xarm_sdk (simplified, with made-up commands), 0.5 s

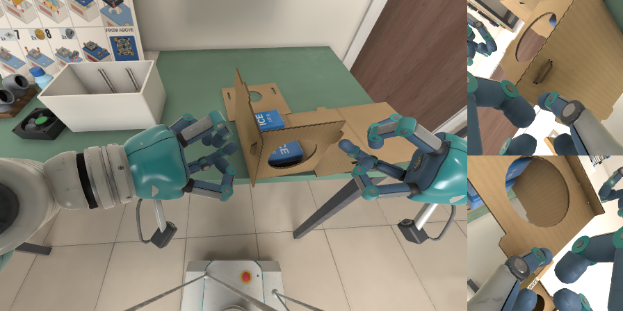R 310 -163 123, 55 81 -19, -9 28 96, 6, tips 0 0 123, 19 0 91, 0 19 91, -19 0 91. L 305 5 123, 49 -81 -31, -4 34 -94, 6, tips 0 0 124, 19 0 91, 0 -19 91, -19 0 91. Base. Head 0 54. Camera 148 0 323, 58 0 -81, 0 -100 0
right.set_servo_cartesian([310.1, -163.1, 122.6, 101.0, 13.0, 148.3])
right.set_gripper_position(41)
right.move_thumb(0.0, -0.4, 123.4)
right.move_index(19.1, 0.0, 91.0)
right.move_middle(0.0, 19.1, 91.2)
right.move_ring(-19.2, 0.0, 91.2)
left.set_servo_cartesian([304.9, 5.2, 123.2, -108.5, 7.9, -151.4])
left.set_gripper_position(43)
left.move_thumb(0.0, 0.4, 123.5)
left.move_index(19.2, 0.0, 91.1)
left.move_middle(0.0, -19.4, 90.6)
left.move_ring(-19.3, 0.0, 90.6)
base.move(0.0, 0.0, 0.0)
head.move(0.1, 54.4)

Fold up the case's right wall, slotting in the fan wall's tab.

right.set_servo_cartesian([316.8, -186.3, 105.2, 104.8, 7.2, 160.1])
right.set_gripper_position(37)
right.move_index(19.8, 0.0, 90.9)
right.move_middle(0.0, 19.0, 91.2)
right.move_ring(-19.3, 0.0, 91.1)
left.set_gripper_position(42)
left.move_thumb(0.0, 0.0, 123.0)
left.move_index(18.5, 0.0, 91.9)
left.move_middle(0.0, -19.6, 91.4)
left.move_ring(-19.1, 0.0, 91.0)
base.move(0.1, 0.0, 0.0)
